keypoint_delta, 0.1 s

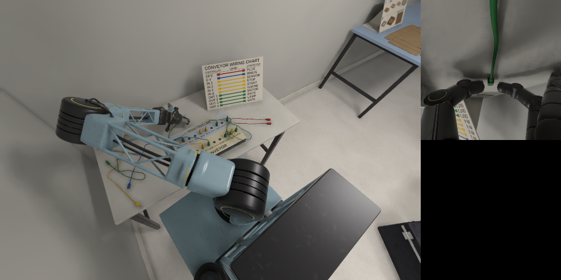R -192 957 792, 30 74 60, -84 -9 54, 24, tips 0 -25 158, 30 123 159, 0 23 160, -30 124 157. Base. Head -37 58. Camera 972, 0 85 53, 100 0 0

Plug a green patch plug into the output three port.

R500507500506499500498498505t500499500i500503497m500501500r500500500 B500500500
